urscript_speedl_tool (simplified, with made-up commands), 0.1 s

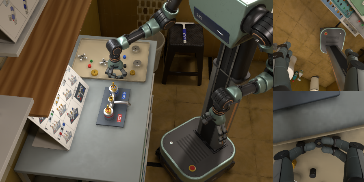R -125 1389 1288, 0 100 0, -96 0 27, 12, tips 0 -15 129, 12 14 131, -12 14 131. L 351 1277 852, 0 100 2, -48 -2 88, 126, tips 0 75 145, 12 -74 147, -12 -74 147. Base. Camera 2244, 0 76 65, 100 1 0

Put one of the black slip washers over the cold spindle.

right: speedl(in_tool([0.003, 0.000, -0.042, 0.00, 0.00, 0.00]), a=5)
right: rq_move(255)
right: set_thumb([0.000, 0.000, 0.000])
right: set_index([0.000, -0.011, -0.010])
right: set_middle([0.000, 0.000, 0.000])
left: speedl(in_tool([0.000, 0.000, 0.000, 0.00, 0.00, 0.00]), a=5)
left: rq_move(0)
left: set_thumb([0.000, 0.000, 0.000])
left: set_index([0.000, 0.000, 0.000])
left: set_middle([0.000, 0.000, 0.000])
set_base([0.000, 0.000, 0.00])
